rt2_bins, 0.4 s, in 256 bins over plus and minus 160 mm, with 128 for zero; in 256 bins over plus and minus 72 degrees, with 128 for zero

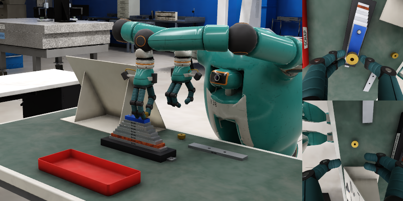R 316 -48 122, -1 0 -100, 98 18 -1, 47, tips 0 -33 129, 12 32 131, -12 31 130. L 527 0 137, 1 0 -100, -93 -37 -1, 32, tips 0 25 145, 12 -24 147, -12 -24 147. Base. Camera 1454 1155 499, -62 -75 -21, -77 64 1

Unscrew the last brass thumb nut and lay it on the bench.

0 128 128 128 128 128 128 159 128 128 128 128 128 128 128 128 128 128 129 128 128 128 42 191 128 128 128 128 128 128 128 128 128 128 128 128
